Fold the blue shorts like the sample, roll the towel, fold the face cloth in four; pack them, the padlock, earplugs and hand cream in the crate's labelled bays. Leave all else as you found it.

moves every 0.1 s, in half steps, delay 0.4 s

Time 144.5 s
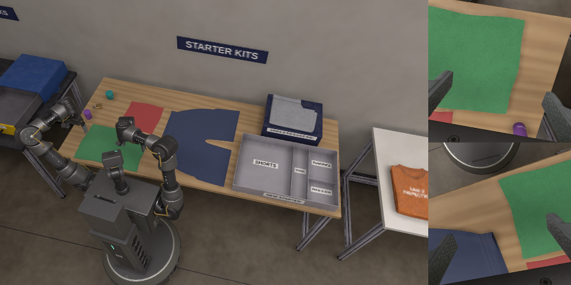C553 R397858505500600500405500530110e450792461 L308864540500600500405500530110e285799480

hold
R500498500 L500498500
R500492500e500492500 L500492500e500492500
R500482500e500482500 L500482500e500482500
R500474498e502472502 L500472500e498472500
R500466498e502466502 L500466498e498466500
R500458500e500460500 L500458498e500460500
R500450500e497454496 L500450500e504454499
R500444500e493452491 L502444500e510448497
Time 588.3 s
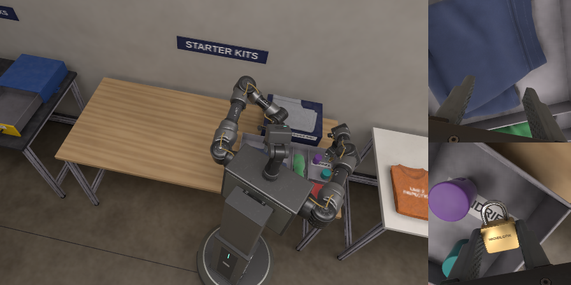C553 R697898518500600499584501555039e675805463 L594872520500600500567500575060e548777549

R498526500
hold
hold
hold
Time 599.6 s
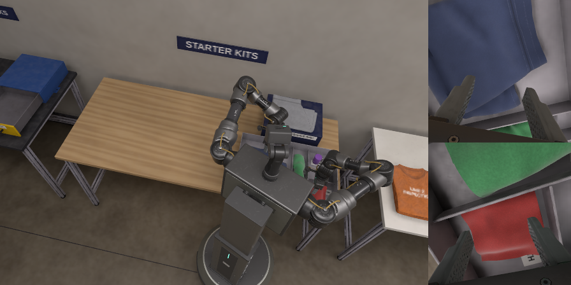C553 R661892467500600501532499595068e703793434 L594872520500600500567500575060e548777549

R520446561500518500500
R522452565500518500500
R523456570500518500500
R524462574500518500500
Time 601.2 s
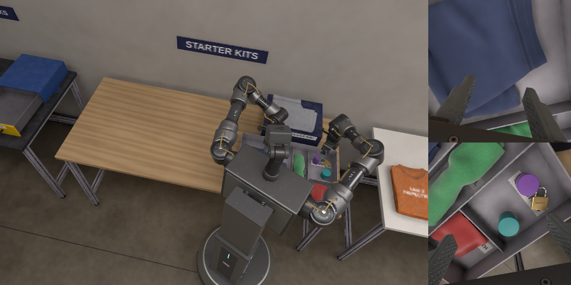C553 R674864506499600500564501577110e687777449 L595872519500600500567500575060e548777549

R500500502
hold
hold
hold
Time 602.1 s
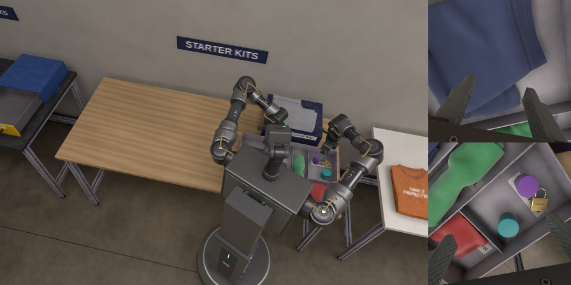C553 R674864506499600500564500577110e687777449 L594872520500600500567500575060e548777549

L478466511500498500500
L478466511500498500500
L481470510500498500500
L487480506500498502500
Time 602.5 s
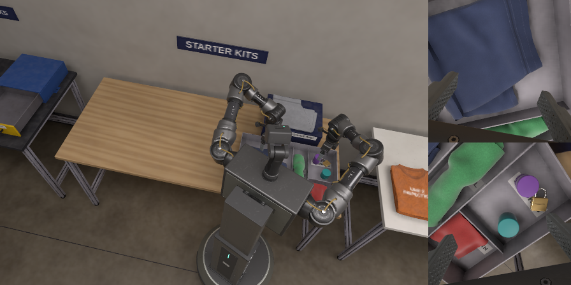C553 R674864506500600500564500577110e687777449 L590865522500600500566500575106e542773549

L494492503
hold
hold
hold
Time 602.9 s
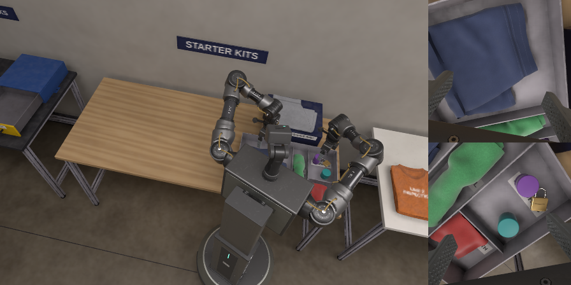C553 R674864506499600500564500577110e687777449 L586859524501600500565500576110e535769549

hold
L500500498
L502500498
hold
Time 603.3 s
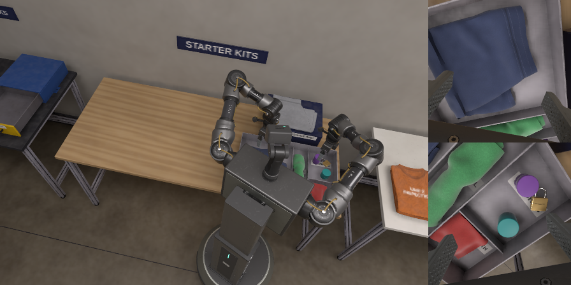C553 R674864506499600500564500577110e687777449 L586859524500600500564500577110e535768549

hold
hold
hold
hold
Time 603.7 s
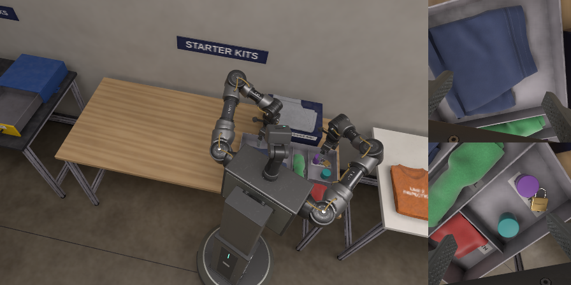C553 R674864506500600500564500577110e687777449 L586859524500600500564500577110e535768549

hold
hold
hold
hold
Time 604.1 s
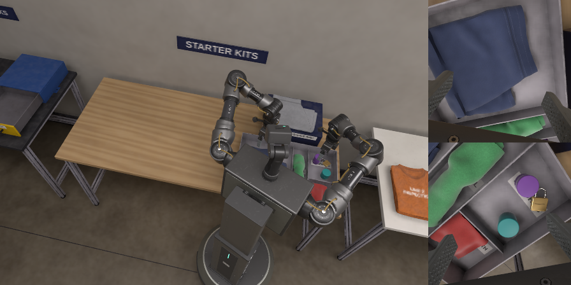C553 R674864506500600500564500577110e687777449 L586859524500600500564500577110e535768549

hold
hold
hold
hold
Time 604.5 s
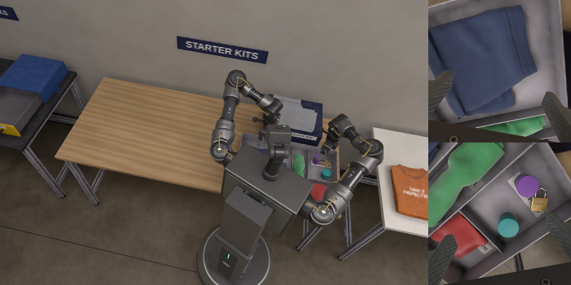C553 R674864506499600500564500577110e687777449 L586859524500600500564500577110e535768549

done
